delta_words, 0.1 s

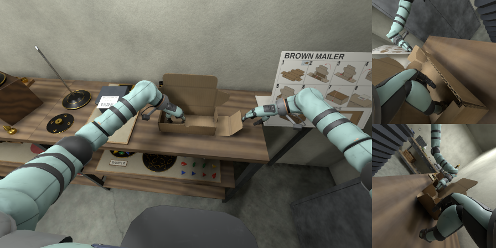R 260 531 402, -30 94 13, -95 -31 7, 30, tips 12 9 105, 13 67 105, 5 37 63. L -46 563 432, 1 99 14, -99 0 10, 23, tips 15 -15 104, 13 -66 106, 6 -36 62. Base. Head 6 50. Camera 578, -1 80 59, 100 1 0

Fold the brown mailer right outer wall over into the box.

R left 24 up 19 away 4 tipleft 3 open 1t501500500i499503500m500500500 L left 1 down 12 away 1 tipaway 0 open 2t499501500i500496500m500500500 B500500500
